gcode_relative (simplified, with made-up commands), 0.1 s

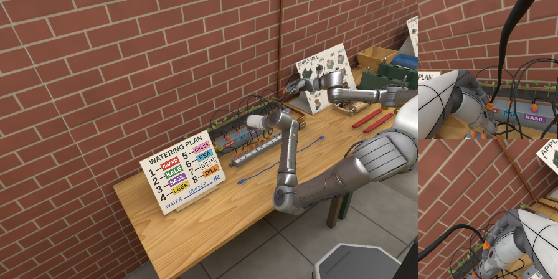R 706 -55 335, 41 87 -28, 84 -48 -24, 2, tips 18 37 122, 20 63 124, 7 49 68, -11 47 60. L 709 159 211, 46 -29 -84, -80 -55 -25, 2, tips 18 -38 122, 19 -63 124, 7 -49 67, -11 -47 60. Base. Camera -148 900 1003, 70 -39 -60, -56 -82 -12

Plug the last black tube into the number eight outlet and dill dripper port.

T1 G91 G1 X-0.4 Y-0.1 Z0.2 A0.0 B0.0 C0.0 S0.0
T2 G91 G1 X-0.3 Y-0.1 Z0.3 A0.0 B0.0 C0.0 S0.0
M100 (base) 6.1 12.1 0.0
